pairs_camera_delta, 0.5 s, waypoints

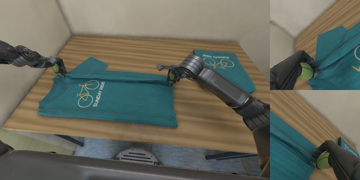R 190 -47 609, 0 61 79, 9 -79 61, 0, tips 16 37 125, 22 52 126, 6 52 126, -13 47 122, -27 49 109. L -410 -92 640, 0 60 80, -8 79 -60, 0, tips 16 -37 125, 22 -51 126, 2 -48 125, -13 -47 122, -28 -49 109. Base. Head 6 54. Camera 505, 0 -58 -81

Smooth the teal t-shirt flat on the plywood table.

R: position x=-2 y=+0 z=-55 rotation rx=-5.1 ry=-0.6 rz=-0.1 grip=-1 thumb thumb_x=+6 thumb_y=+45 thumb_z=-27 index index_x=-4 index_y=-27 index_z=-15 middle middle_x=-1 middle_y=-15 middle_z=-8 ring ring_x=+0 ring_y=+1 ring_z=+0 little little_x=-1 little_y=+0 little_z=+0 | L: position x=-4 y=+0 z=-54 rotation rx=-5.6 ry=+0.0 rz=+0.6 thumb thumb_x=+6 thumb_y=-45 thumb_z=-27 index index_x=-5 index_y=+27 index_z=-14 middle middle_x=+3 middle_y=+11 middle_z=-7 ring ring_x=+0 ring_y=+0 ring_z=+0 little little_x=+0 little_y=-1 little_z=+0 | base forward=+0 left=+0 turn_left=+0.0
